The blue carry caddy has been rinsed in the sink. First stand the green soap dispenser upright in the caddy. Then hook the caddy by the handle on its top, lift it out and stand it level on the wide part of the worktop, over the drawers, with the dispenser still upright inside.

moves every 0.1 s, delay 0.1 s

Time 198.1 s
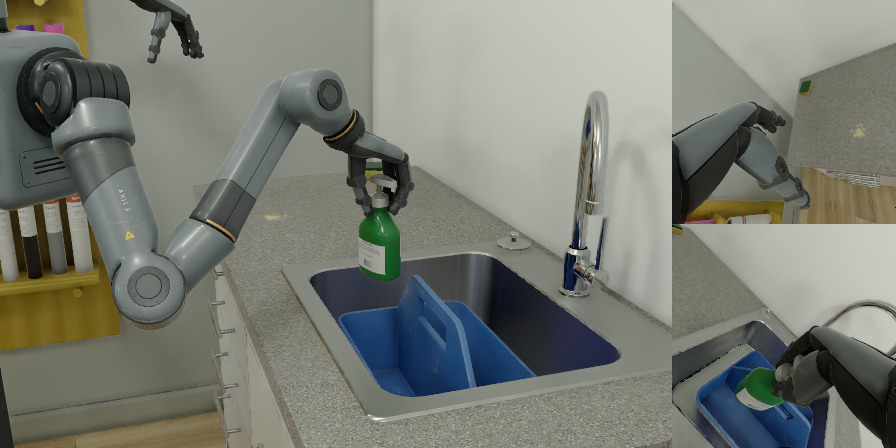C520 R518596533507600505589491545018t516528624i525562625m506563624r487556621e438608481 L413551665500600500437500422096t517513622i529394623m506393625r482393621e309515652

R514510456499517500500
R511519465499513499500
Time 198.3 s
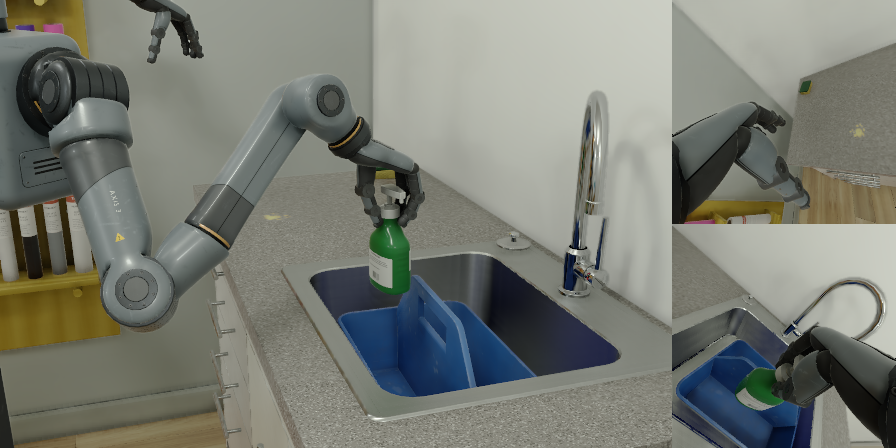C520 R522597523508600503594492533018t516528624i525562625m506563624r487556621e435608480 L413551665500600500437500422096t517513622i529394623m506393625r482393621e309515652

R507533476499508500500
R504544487
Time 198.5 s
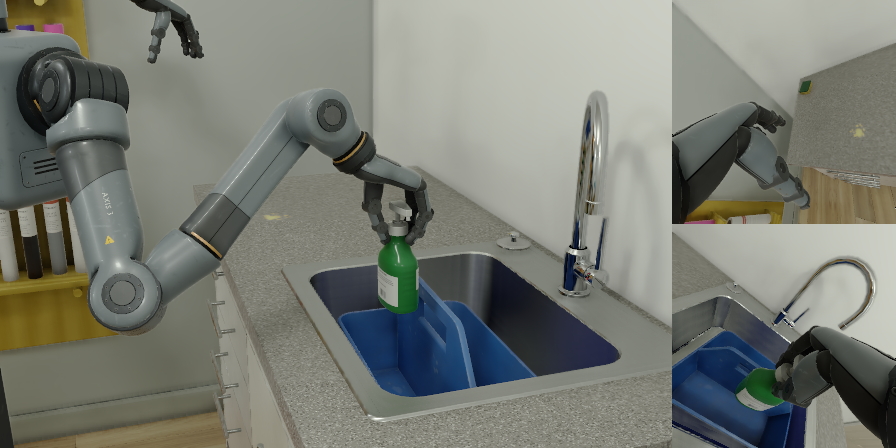C520 R524604517508600502596492527018t516528624i525562625m506563624r487556621e430610479 L413551665500600500437500422096t517513622i529394623m506393625r482393621e309515652

R501550495
R500551499
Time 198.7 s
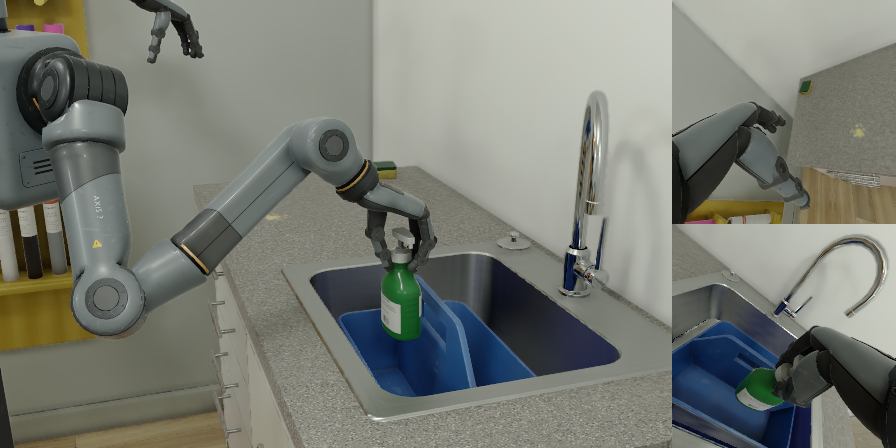C520 R524615516508600502596492526018t516528624i525562625m506563624r487556621e423611480 L413551665500600500437500422096t517513622i529394623m506393625r482393621e309515652

R499542500
R499529500
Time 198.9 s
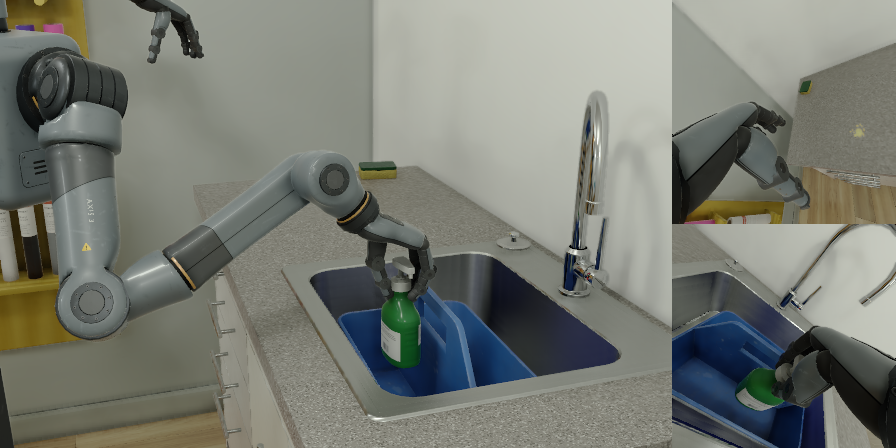C520 R524623516508600502596492526018t516528624i525562625m506563624r487556621e421612480 L413551665500600500437500422096t517513622i529394623m506393625r482393621e309515652

R499515501t505524492m500492497
R499505501
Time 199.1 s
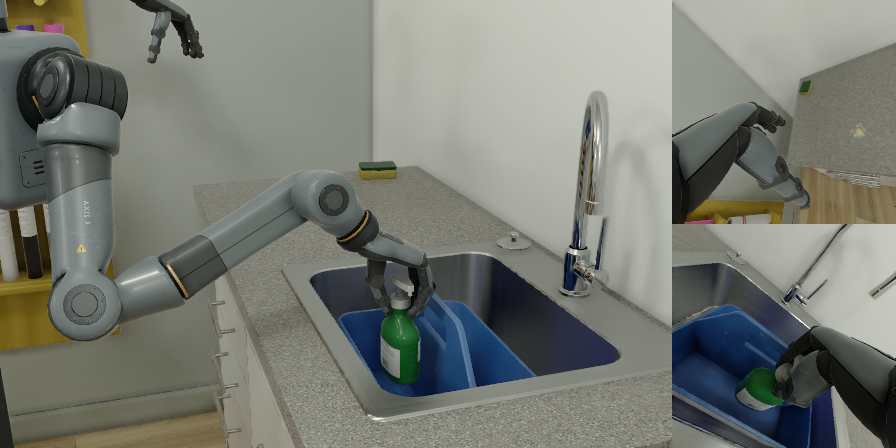C520 R524629516508600502596492526018t516528624i525562625m506563624r487556621e418613481 L413551665500600500437500422096t517513622i529394623m506393625r482393621e309515652

hold
hold
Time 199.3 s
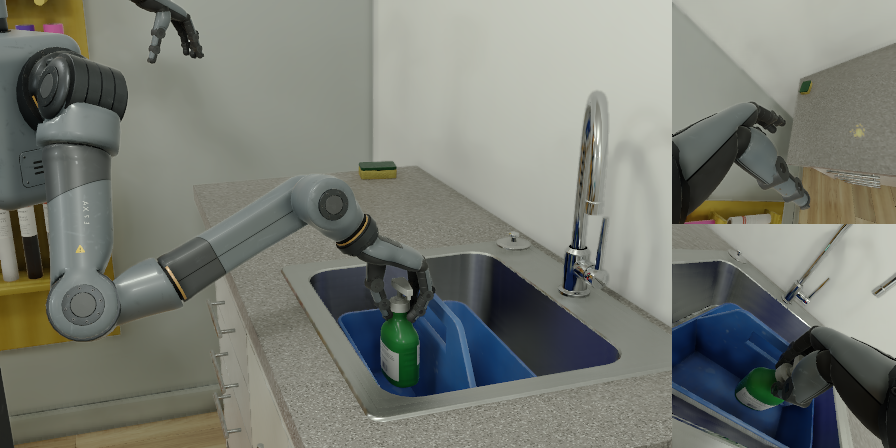C520 R524629516508600502596492526018t517528624i525562625m506563624r487556621e417613482 L413551665500600500437500422096t517513622i529394623m506393625r482393621e309515652

R499508500
R498519501
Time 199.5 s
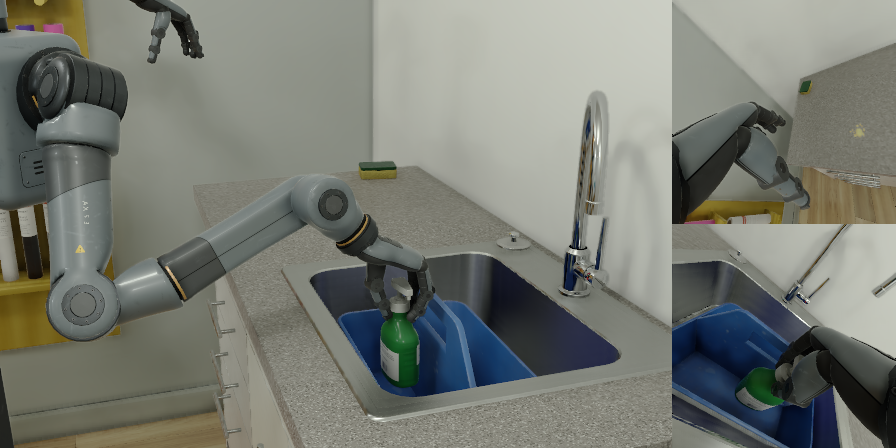C520 R524631516508600502596492527018t517528624i525562625m506562624r487556621e416613482 L413551665500600500437500422096t517513622i529394623m506393625r482393621e309515652

R498528501
R499530501
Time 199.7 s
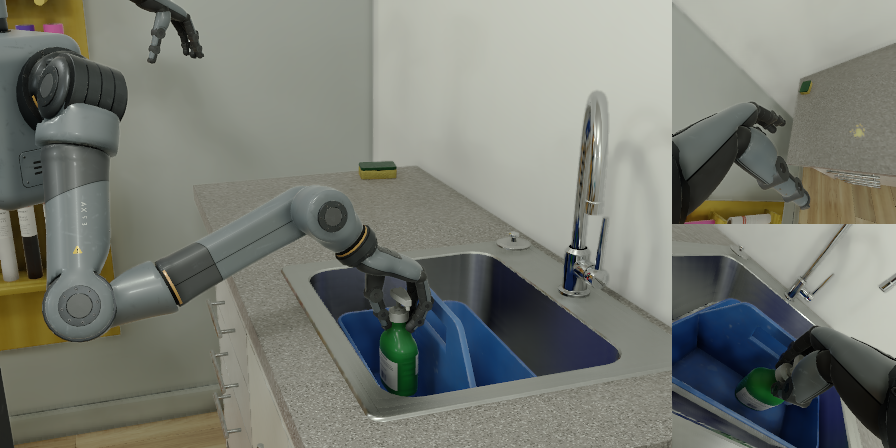C520 R524637516508600502596492526018t517528624i525562625m506562624r487556621e414614483 L413551665500600500437500422096t517513622i529394623m506393625r482393621e309515652

R499531501
R499528500e493500501
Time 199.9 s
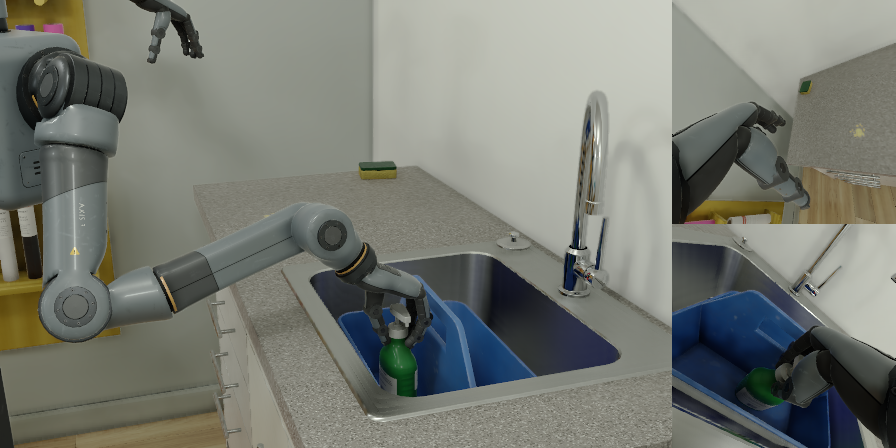C520 R524644516508600502596492526018t517528624i525562625m506562624r487556621e412614484 L413551665500600500437500422096t517513622i529394623m506393625r482393621e309515652

R499521500e496497495
R499513499e499496492
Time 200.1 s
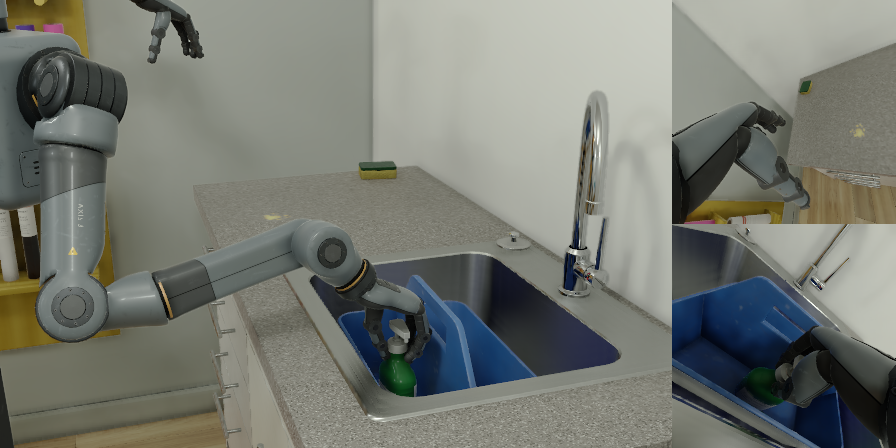C520 R523649516508600502596492526018t517528624i525562625m506562625r487556621e412614483 L413551665500600500437500422096t517513622i529394623m506393625r482393621e309515652

R499508500e499498495
R500506500
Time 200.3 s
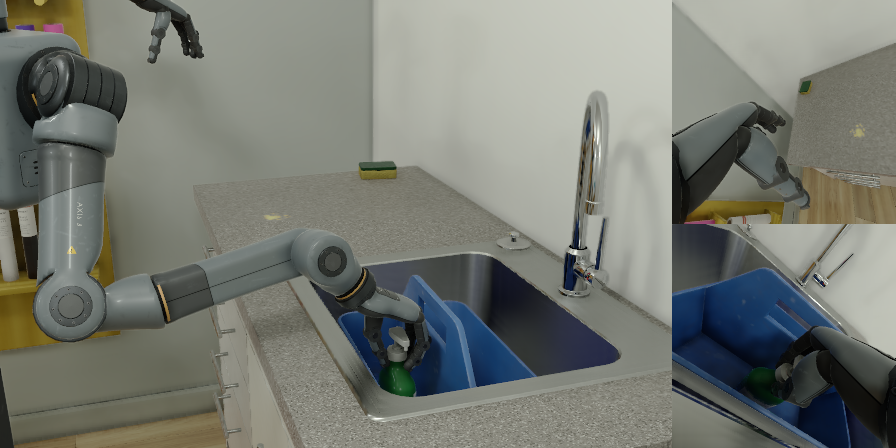C520 R523651516508600502596492526018t517528624i525562625m506562625r487556621e411613483 L413551665500600500437500422096t517513622i529394623m506393625r482393621e309515652

hold
R500500500
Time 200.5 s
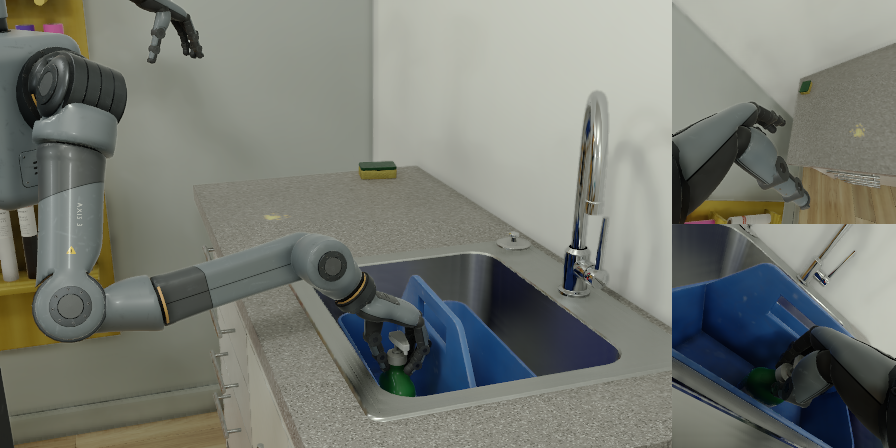C520 R523652516508600502596492526018t517528624i525562625m506562625r487556621e411613482 L413551665500600500437500422096t517513622i529394623m506393625r482393621e309515652

hold
hold
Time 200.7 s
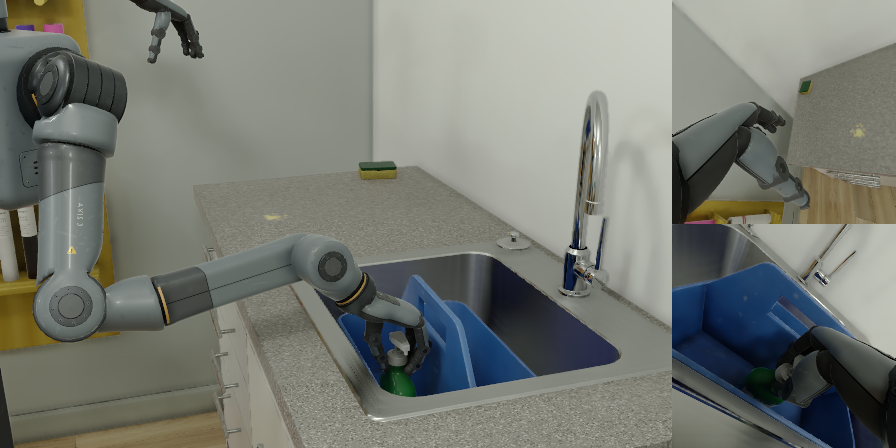C520 R523652516508600502596492526018t517528624i525562625m506562625r487556621e411613482 L413551665500600500437500422096t517513622i529394623m506393625r482393621e309515652

R499500500
R499501500
R500501500
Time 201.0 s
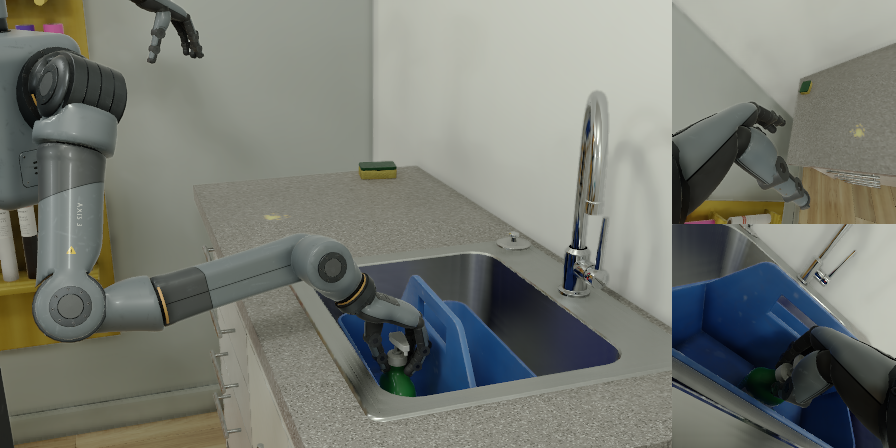C520 R523652516508600502596491526017t517528624i525562625m506562624r487556621e411613482 L413551665500600500437500422096t517513622i529394623m506393625r482393621e309515652

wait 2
R499502500t502518495i499487496m500494498
Rt501506499i500495499m500498500
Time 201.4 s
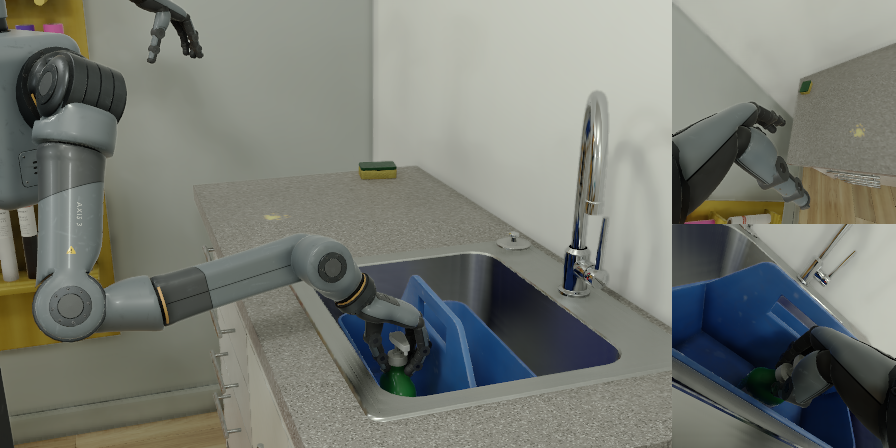C520 R523652516508600502596491526017t517528624i525562625m506562625r487556621e411613483 L413551665500600500437500422096t517513622i529394623m506393625r482393621e309515652

R499502500500500500500t500499500i500501500m500501500r500501500
Rt500499500i500501500m500501500r500502500
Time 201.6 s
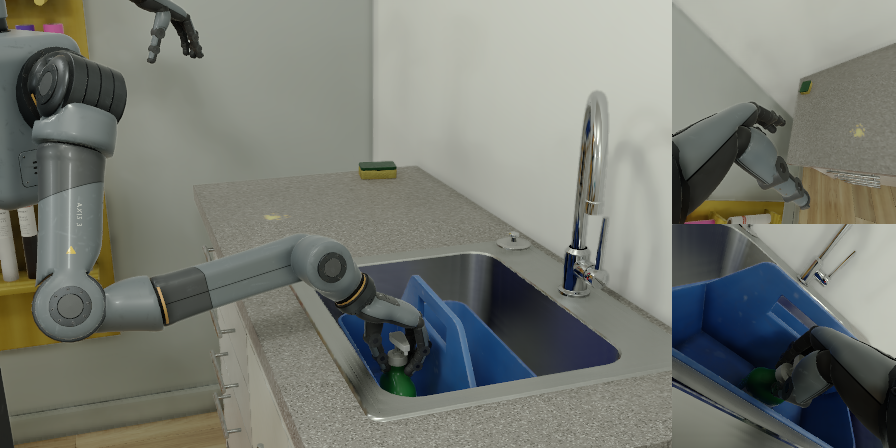C520 R523652516508600502596491526018t517528624i525563626m506563625r487556621e411613483 L413551665500600500437500422096t517513622i529394623m506393625r482393621e309515652

Rt500499500i500502500m500502500r500503500
Rt500498500i500502500m500502500r500503500
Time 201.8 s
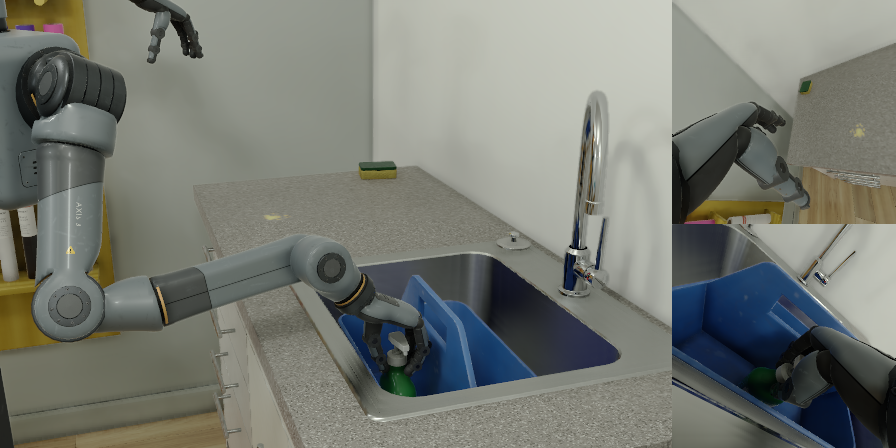C520 R523653516508600502596491526022t517526624i525564626m506565625r487557621e411613483 L413551665500600500437500422096t517513622i529394623m506393625r482393621e309515652

Rt500495499i501506499m500505499r499507500
Rt500491500i501511499m500510499r498517500
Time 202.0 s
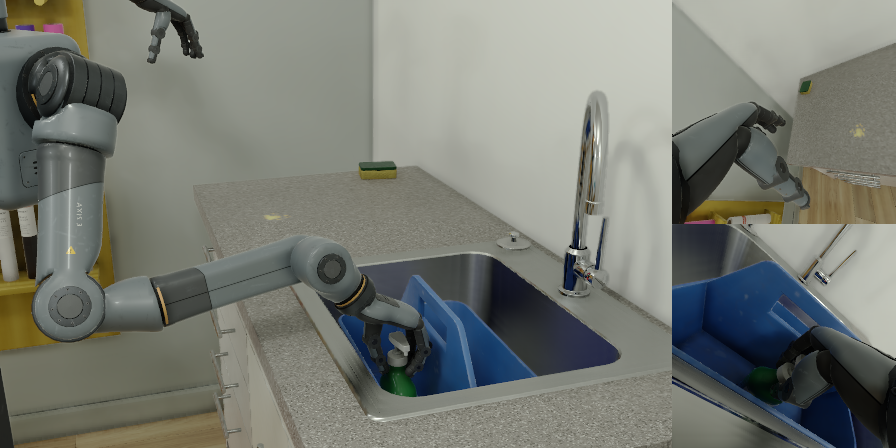C520 R523653516508600502596491526023t517526624i525565626m506566625r486558621e411613483 L413551665500600500437500422096t517513622i529394623m506393625r482393621e309515652

Rt500491500i501511499m500515499r499514500
Rt500494500m500511500r499510500
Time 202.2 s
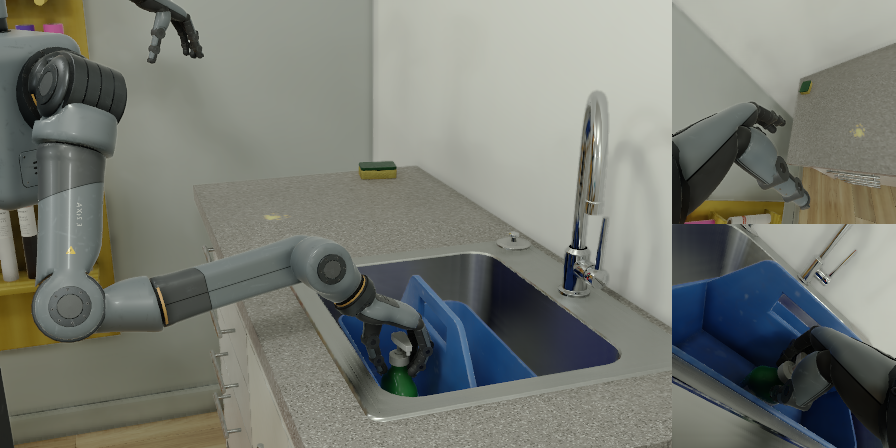C520 R523653516508600502596491526032t517521624i526570625m506570624r486565621e411613483 L413551665500600500437500422096t517513622i529394623m506393625r482393621e309515652

Rm500503500r499506500
hold
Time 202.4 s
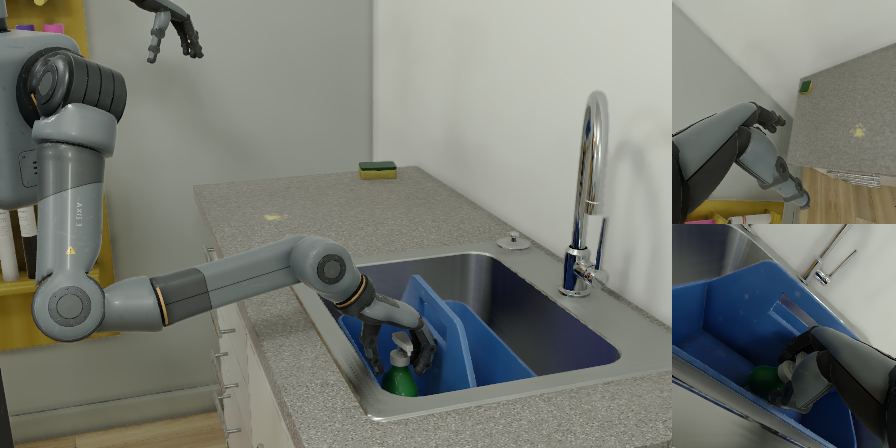C520 R523653516508600502596491526045t517516624i526577625m506580624r485574621e411613483 L413551665500600500437500422096t517513622i529394623m506393625r482393621e309515652

Rm500497500
hold
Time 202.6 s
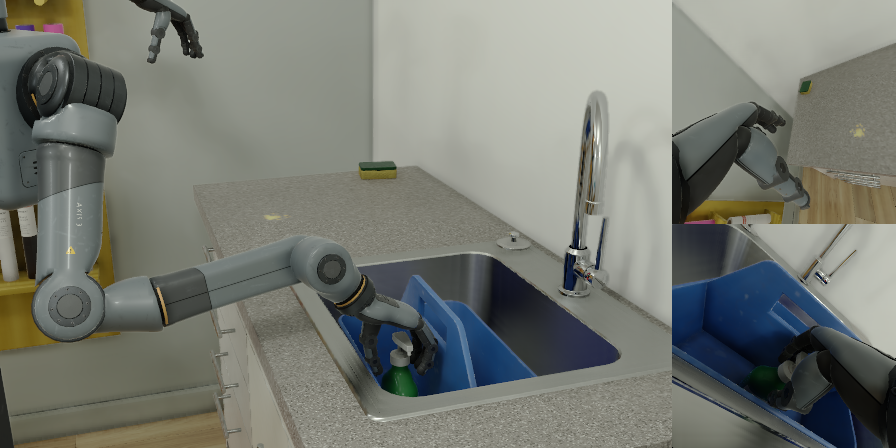C520 R523653516508600502596491526046t517516623i526578625m506578624r485577621e411613483 L413551665500600500437500422096t517513622i529394623m506393625r482393621e309515652

hold
R500490500
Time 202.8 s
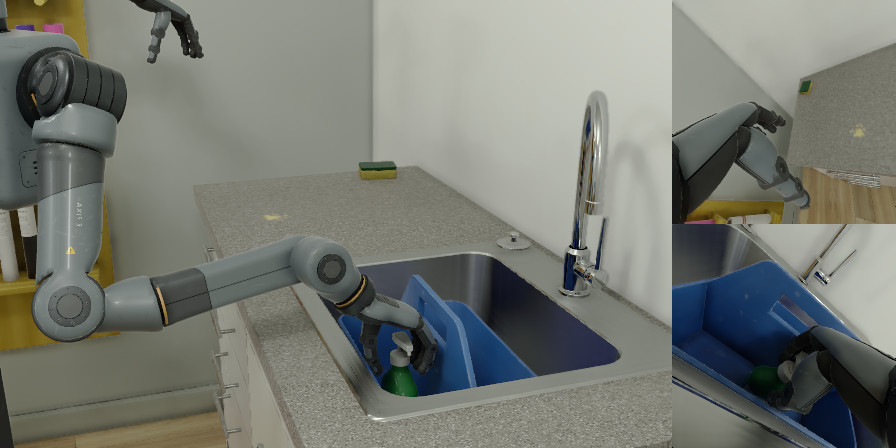C520 R523653516508600502596491526045t517516623i526578625m506578624r485578621e411613483 L413551665500600500437500422096t517513622i529394623m506393625r482393621e309515652

R500479500
R499469500
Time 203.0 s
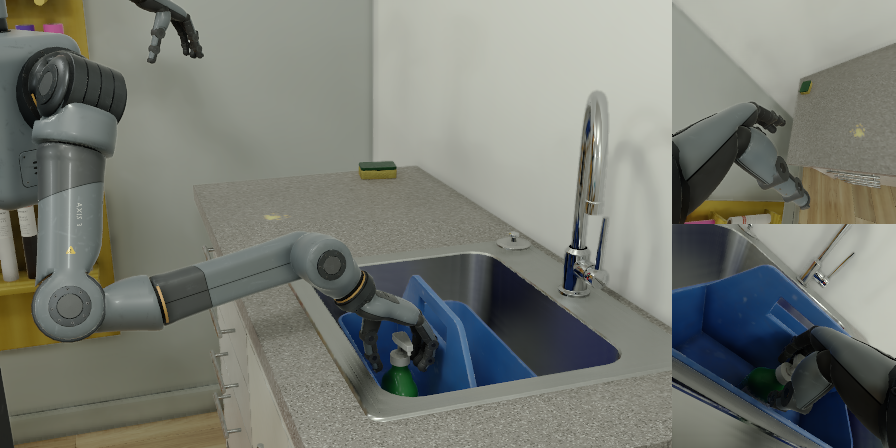C520 R523650516508600502596491526045t517515623i526578625m506577624r485578621e411613482 L413551665500600500437500422096t517513622i529394623m506393625r482393621e309515652

R498463499
R499459499500499501500
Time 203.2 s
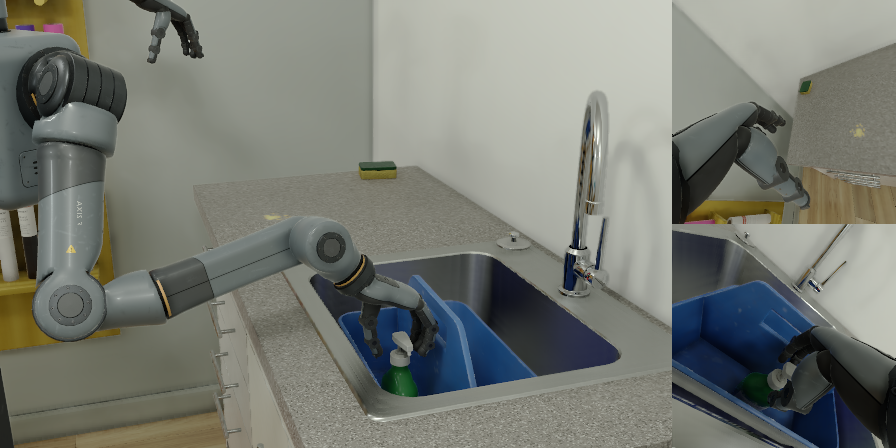C520 R523641516508600502596491526045t517515623i526578625m506577624r485578621e413612480 L413551665500600500437500422096t517513622i529394623m506393625r482393621e309515652

R500458500499497502500
R501459501499495502500
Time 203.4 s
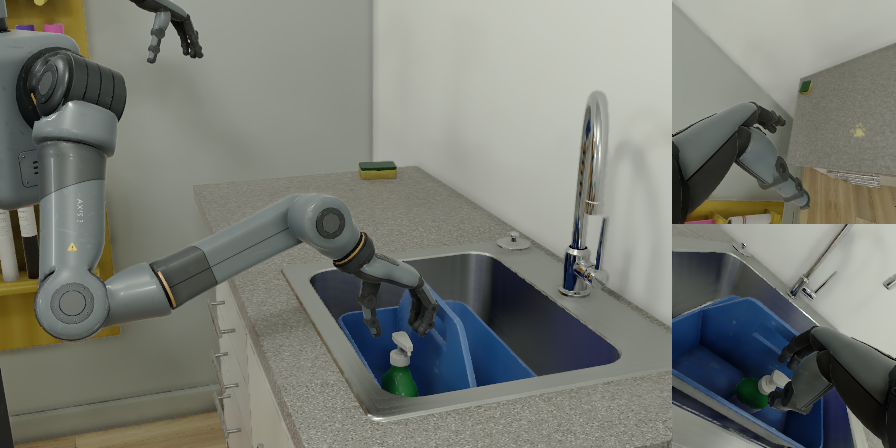C520 R523634516508600502596492527045t517515623i526578625m506577624r485578621e414612479 L413551665500600500437500422096t517513622i529394623m506393625r482393621e309515652

R504462502499494502500
R510472506500494503500
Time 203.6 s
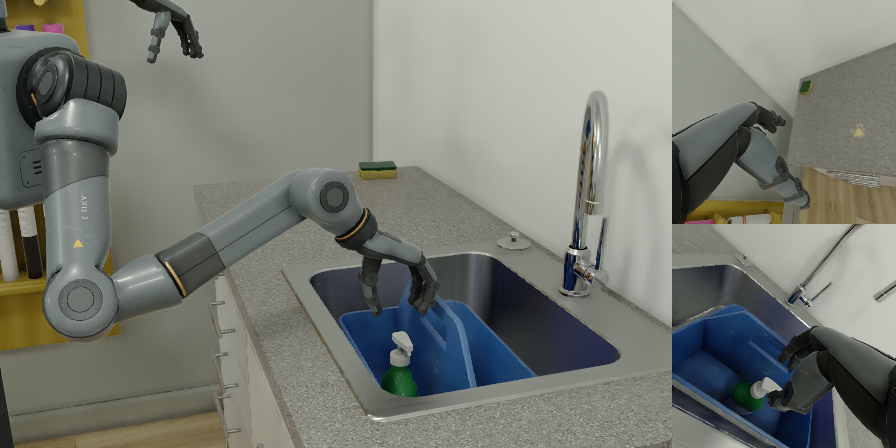C520 R523624516506600501594494533045t517515623i526578625m506577624r485578621e421609475 L413551665500600500437500422096t517513622i529394623m506393625r482393621e309515652

R517484511500495503500
R525495516499495503500
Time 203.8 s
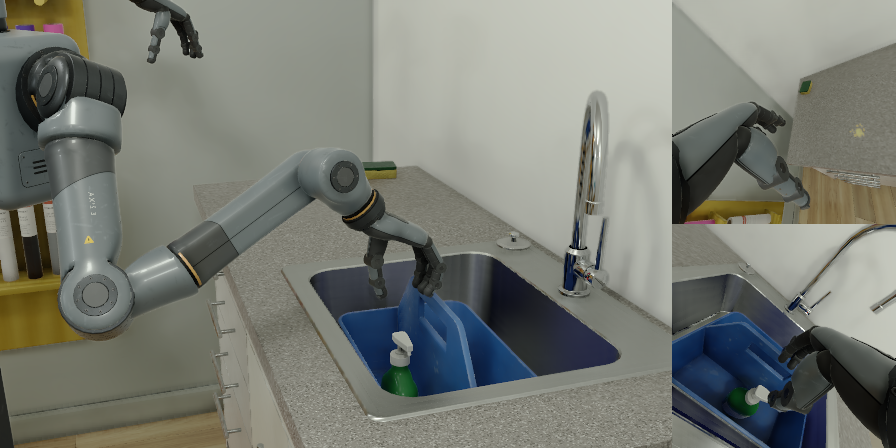C520 R526620518503600501593496536045t517515623i526578625m506577624r485578621e428608475 L413551665500600500437500422096t517513622i529394623m506393625r482393621e309515652

R530501519499495503500
R527503516499496502500
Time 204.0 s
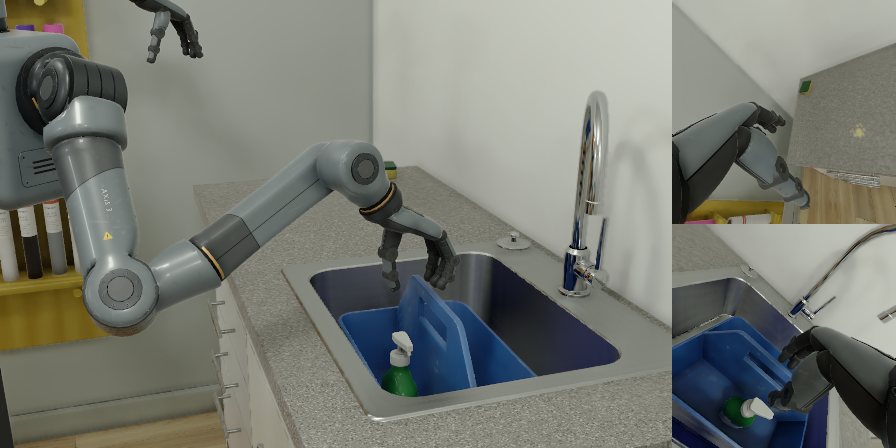C520 R533620523501600500592499540045t517515623i526578625m506577624r485578621e436606477 L413551665500600500437500422096t517513622i529394623m506393625r482393621e309515652

R519502512500497501500
R509501506500498500500
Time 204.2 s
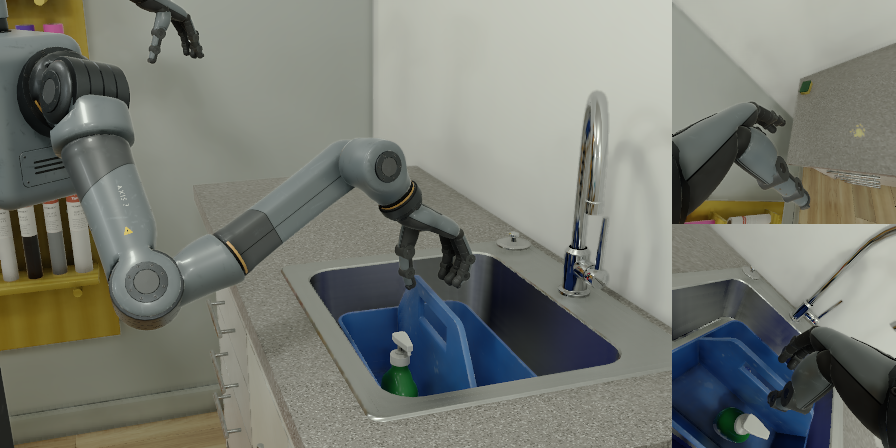C520 R537621525499600500591501542045t517515623i526578625m506577624r485578621e441605479 L414551666500600500437500422096t517513622i529394623m506393625r482393621e309515652

hold
hold
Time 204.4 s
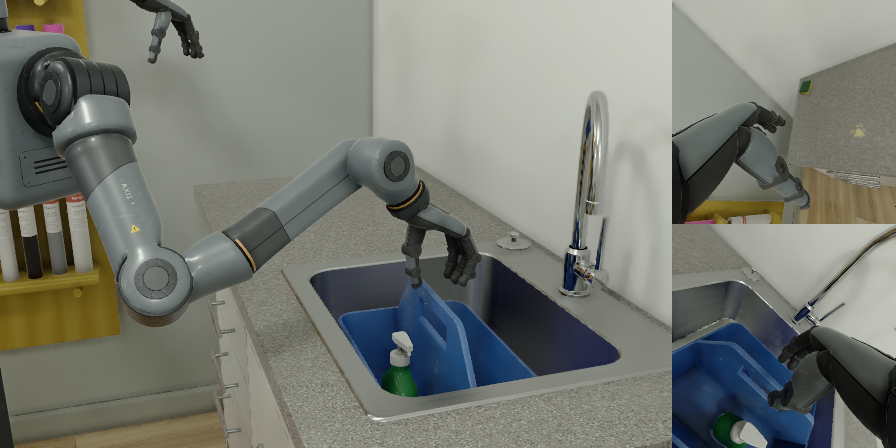C520 R538621526499600500590501543045t517515623i526578625m506577624r485578621e442605479 L413551665500600500437500422096t517513622i529394623m506393625r482393621e309515652

hold
R500500500 L500500500
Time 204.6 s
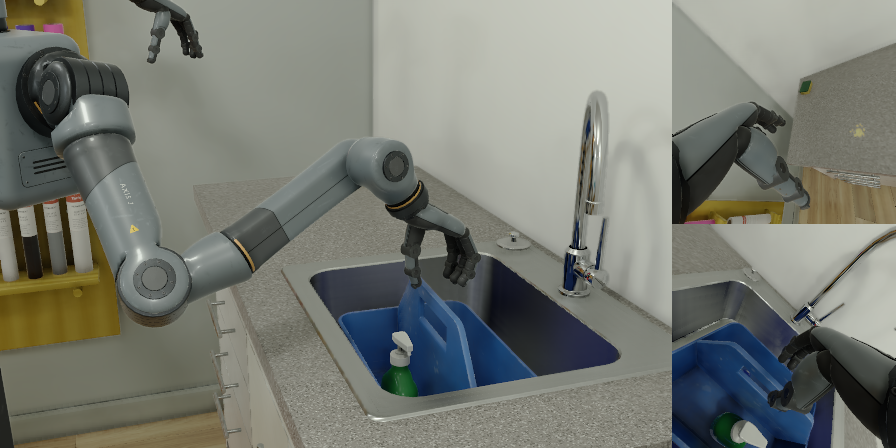C520 R538621526500600500590500543045t517515623i526578625m506577624r485578621e441605479 L413551665500600500437500422096t517513622i529394623m506393625r482393621e309515652

hold
R500501500
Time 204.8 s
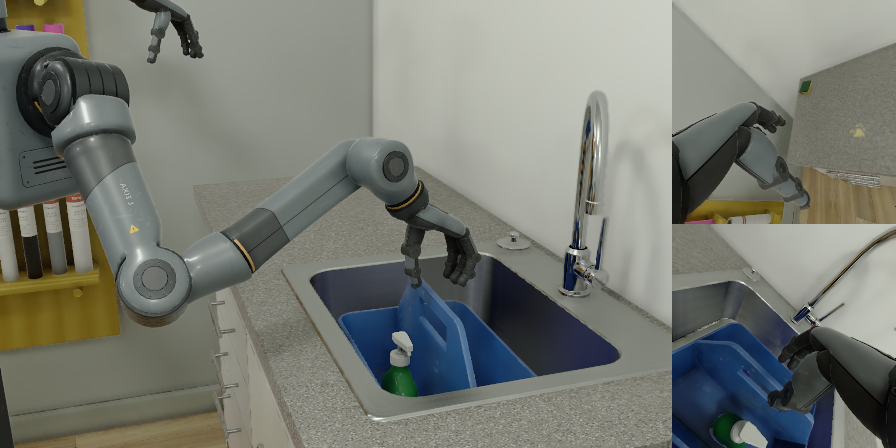C520 R538621526500600500590500543045t517515623i526578625m506577624r485578621e441605479 L413551665500600500437500422096t517513622i529394623m506393625r482393621e309515652

hold
hold
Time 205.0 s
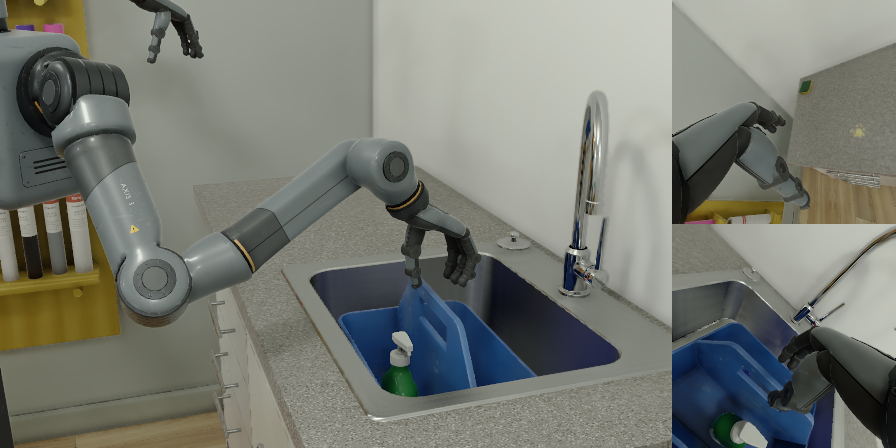C520 R538621526500600500590500543045t517515623i526578625m506577624r485578621e441605479 L413551665500600500437500422096t517513622i529394623m506393625r482393621e309515652

hold
Rt505503501i500504500m500501501
Rt528516499i502520499m500511502r500505500
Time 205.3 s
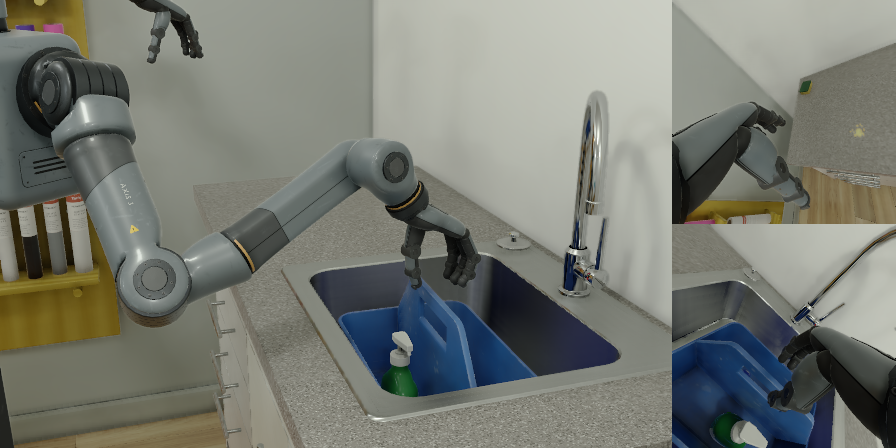C520 R538621526500600500590500543045t518516624i526578625m506578624r485578621e441605479 L413551665500600500437500422096t517513622i529394623m506393625r482393621e309515652

Rt549538487i504540491m500539500r498517500
Rt548557469i506552479m500559488r496547491
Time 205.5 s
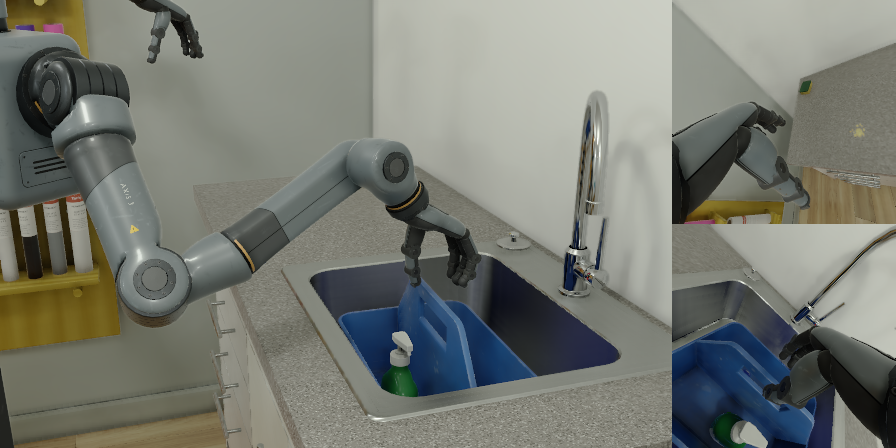C520 R538621526500600500590500543047t535524624i528591625m506585626r484581621e441605479 L413551665500600500437500422096t517513622i529394623m506393625r482393621e309515652

Rt521565457i504540477m500558477r495551484
Rt493552463i503522483m500536478r496540480
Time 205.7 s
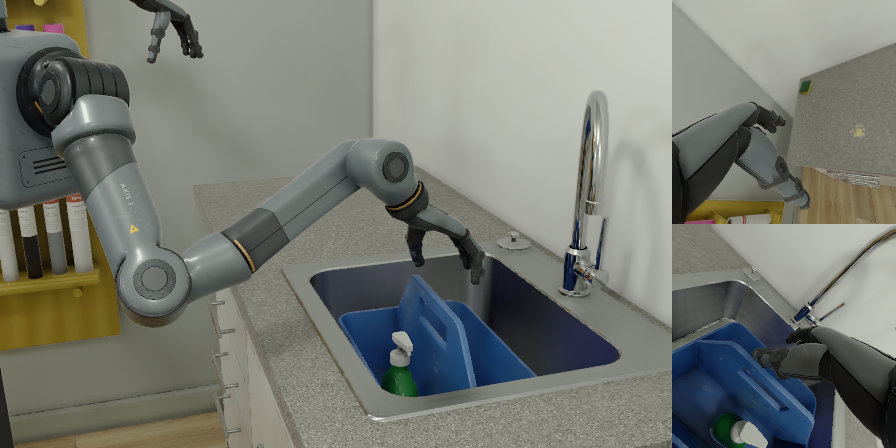C520 R538621526500600500590500543046t576572596i532632607m506637616r481621615e441605479 L413551665500600500437500422096t517513622i529394623m506393625r482393621e309515652

Rt485529480i501509491
Rt491510494i500501499m500503496
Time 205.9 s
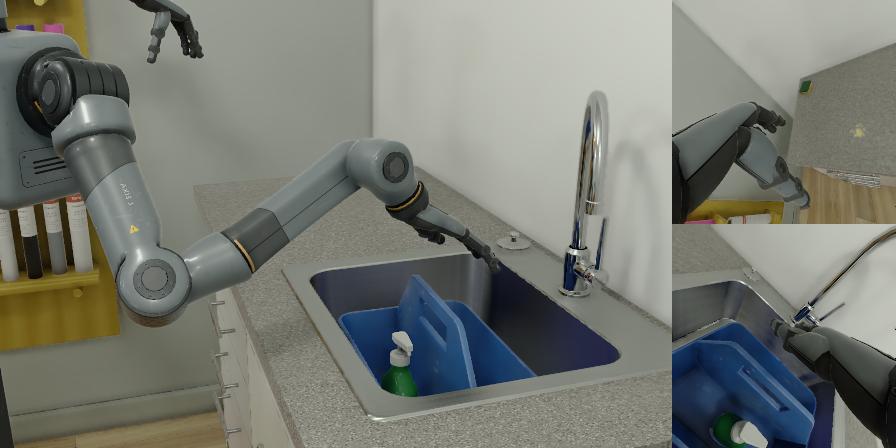C520 R538621526500600500590500543031t565598577i533640600m506651604r479638603e441605479 L413551665500600500437500422096t517513622i529394623m506393625r482393621e309515652

R500500500i498484510m500490507r500498502
Rt502498502i496460513m500467516r502481511
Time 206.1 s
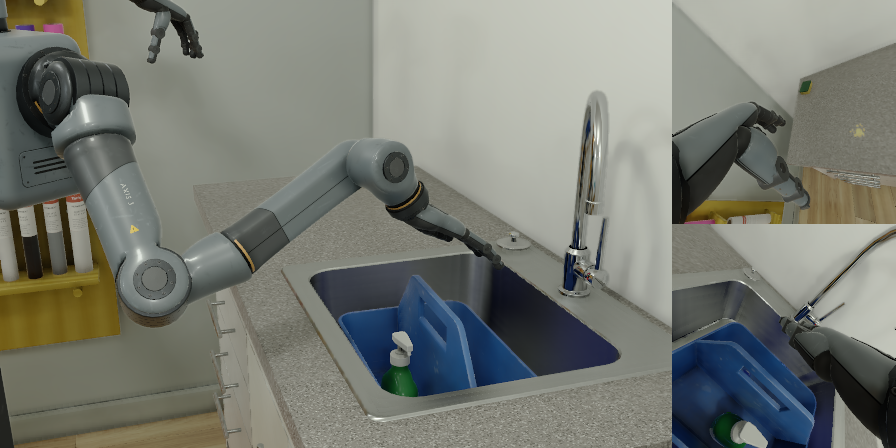C520 R538621526500600500590500543025t563600576i532635603m506648606r479639602e441605479 L413551665500600500437500422096t517513622i529394623m506393625r482393621e309515652

Rt504495503i495452505m500448510r504458511
Ri496461495m500452500r505450501
